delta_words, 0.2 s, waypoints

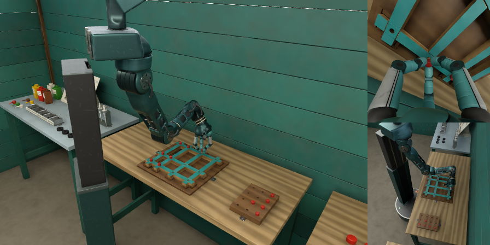R 119 775 1309, 0 100 0, -88 0 48, 10, tips 0 -13 151, 11 7 151, -12 7 152. Base. Camera 836, 1 43 90, 100 -2 0

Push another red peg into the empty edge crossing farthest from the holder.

R right 1 down 6 close 10t500511495i487492492m514490491 B500500500
